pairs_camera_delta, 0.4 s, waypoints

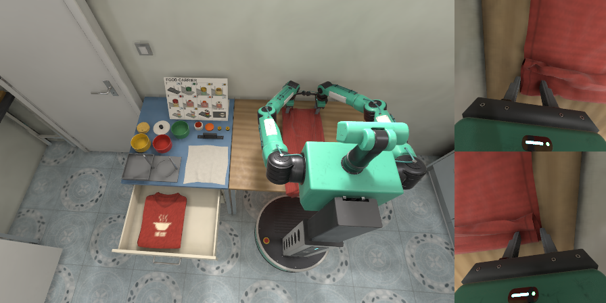R 627 -293 1718, 4 51 86, 6 -86 50, 42. L 423 -303 1730, 4 50 87, -6 87 -50, 42. Base. Camera 1625, -5 -45 -89

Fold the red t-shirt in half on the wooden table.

R: position x=+2 y=+0 z=+0 rotation rx=+0.1 ry=+0.0 rz=+0.0 | L: position x=+0 y=+0 z=+0 | base forward=+0 left=+0 turn_left=+0.0
